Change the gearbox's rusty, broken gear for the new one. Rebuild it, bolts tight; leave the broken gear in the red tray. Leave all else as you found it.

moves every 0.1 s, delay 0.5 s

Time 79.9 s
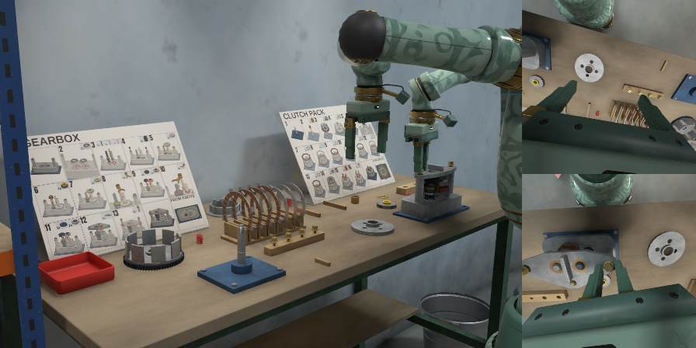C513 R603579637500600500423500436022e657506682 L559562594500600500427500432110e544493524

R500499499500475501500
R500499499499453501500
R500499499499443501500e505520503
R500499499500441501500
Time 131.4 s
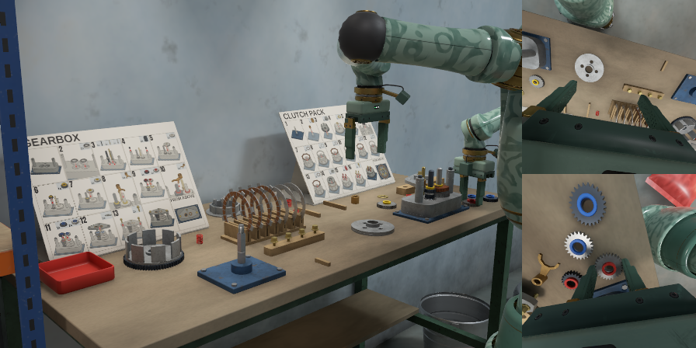C513 R650611669500600500553500415045e714532695 L560562594500600500427500432110e544493524

R500486500
R500473500
R500460501
R499452500500501500500
R494448498500504499500
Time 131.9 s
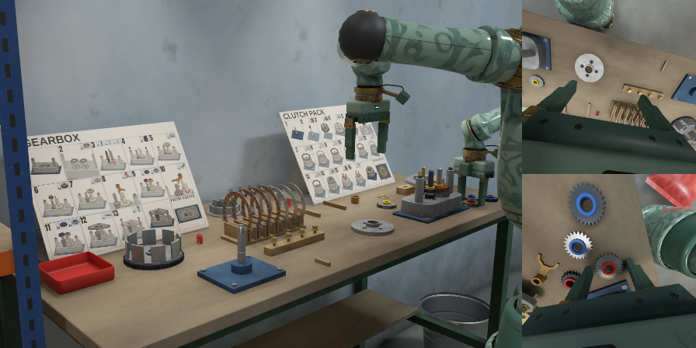C513 R650610669500600499553500415060e714532695 L560562594500600500427500432110e544493524

R487450496500509499500
R475456492500516499500
R463464489500523499472
R453476486500529499500
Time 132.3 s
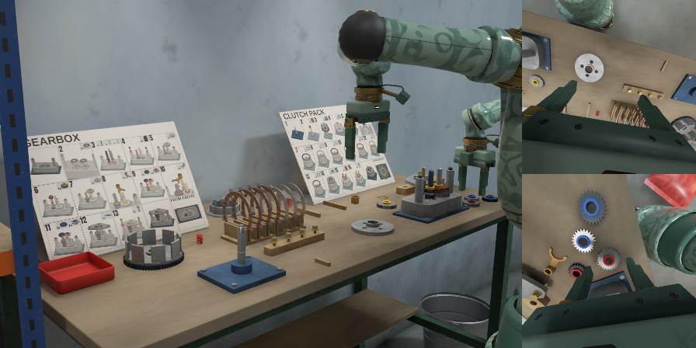C513 R650598669499600500553500415060e715524698 L560562594500600500427500432110e544493524

R448487483500533500500
R447495483500534500500
R449498484499533500500
R459499487500526500500
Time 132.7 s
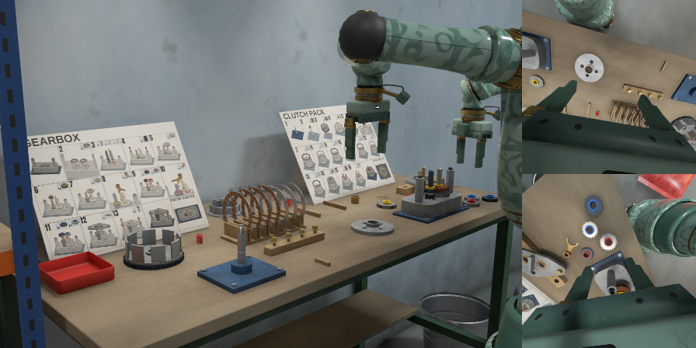C513 R643578667500600500537500407059e704513700 L560562594500600500427500432110e544493524

R471500490500519501500
R485500495500510501500
hold
hold
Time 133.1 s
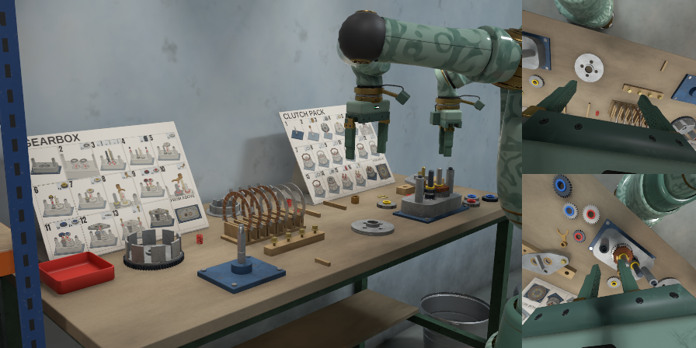C513 R621573660501600500490500401032e680508696 L560562594500600500427500432110e544493524

hold
hold
hold
R500513500
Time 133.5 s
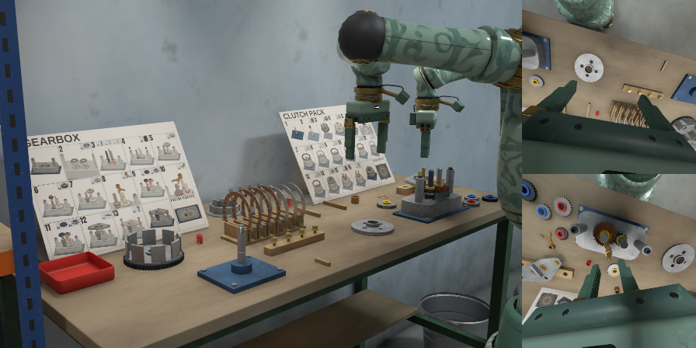C513 R610572656501600500467500406032e672507692 L559562594500600500427500432110e544493524

R500527500
R501536499e501529497
R501538499e501530496
R501532499
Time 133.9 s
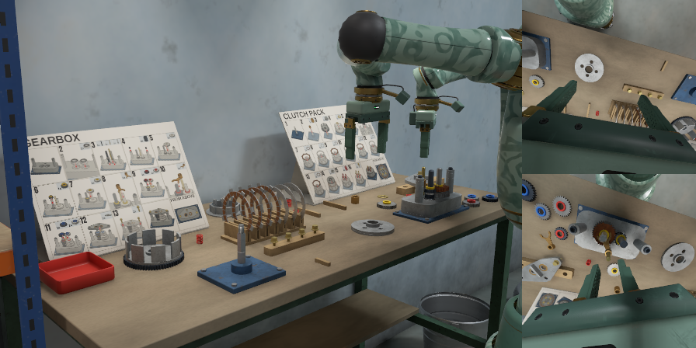C513 R610572656500600500467500406032e673507692 L560562594500600500427500432110e544493524

R501522499
R500511500
hold
hold
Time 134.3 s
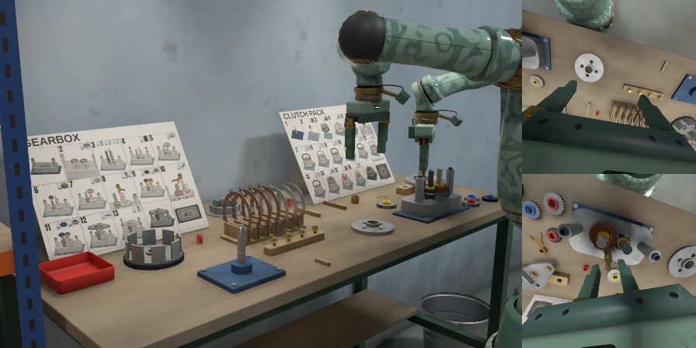C513 R610588656501600500467500406032e672517691 L560562594500600500427500432110e544493524

R501499499500500500468
hold
hold
R500500500
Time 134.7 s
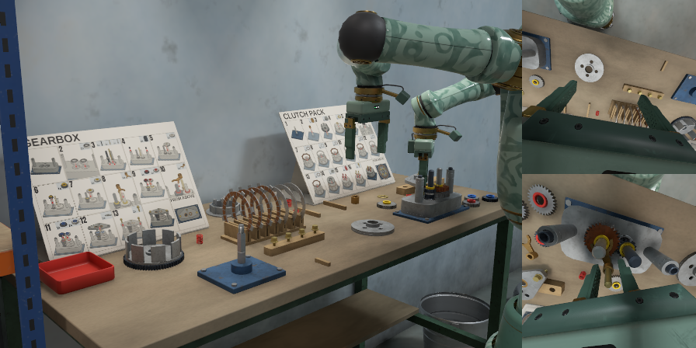C513 R610593657500600500467500406032e672521690 L560562594500600500427500432110e544493524

hold
hold
R500488499
R500476500
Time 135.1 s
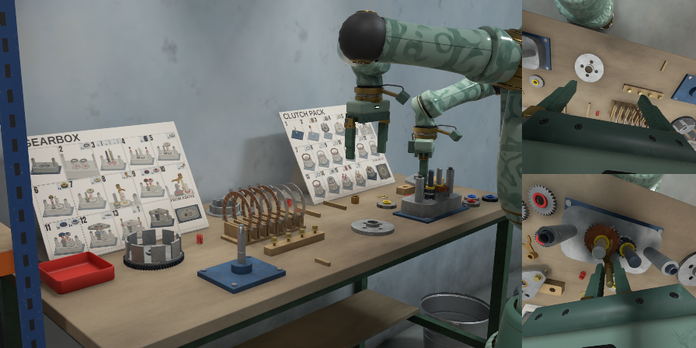C513 R610592656500600500467500406017e672521690 L560562594500600500427500432110e544493524

R500468501
R502467501
R511468506
R522472512
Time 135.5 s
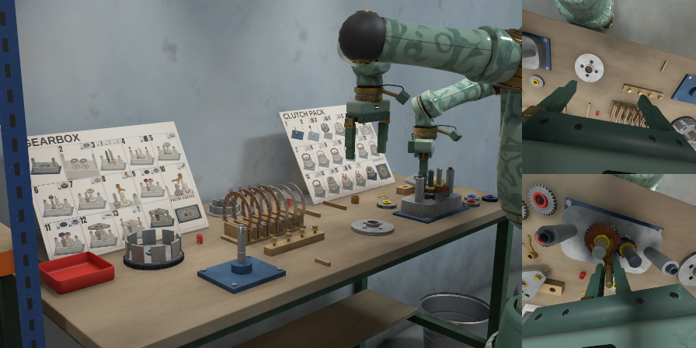C513 R610589656500600500467500406017e672520690 L559562594500600500427500432110e544493524

R535481520
R544489525
R549493527
R550493528 L502499501500502500460
